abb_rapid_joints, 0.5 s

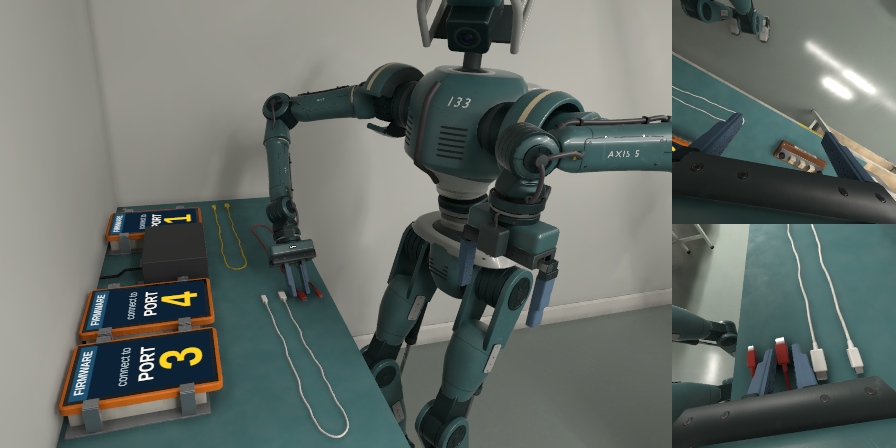R joints 73 56 -124 107 -73 13 -56, 359 -148 16, 11 64 -76, 98 -18 0, 23. L joints -19 104 22 116 104 -87 31, 361 391 297, 0 0 -100, 0 100 0, 110. Torso joints 467. Base. Camera 900 747 666, -53 -74 -41, -82 57 4
T_ROB_R: MoveAbsJ [73.2,55.5,-124.0,106.8,-73.4,13.3,-56.0], vmax, fine, tool0;
T_ROB_R: g_MoveTo 23.4;
T_ROB_L: MoveAbsJ [-18.6,104.5,22.3,116.0,103.7,-86.9,30.8], vmax, fine, tool0;
T_ROB_L: g_MoveTo 110.0;
Set_torso [466.6];
Set_base [0.0,0.0,0.0];

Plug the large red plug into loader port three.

T_ROB_R: MoveAbsJ [74.1,55.2,-124.9,107.2,-74.1,13.4,-54.5], vmax, fine, tool0;
T_ROB_R: g_MoveTo 0.3;
T_ROB_L: MoveAbsJ [-18.6,104.7,22.4,115.8,103.9,-86.8,30.7], vmax, fine, tool0;
Set_base [-0.1,-0.1,0.0];
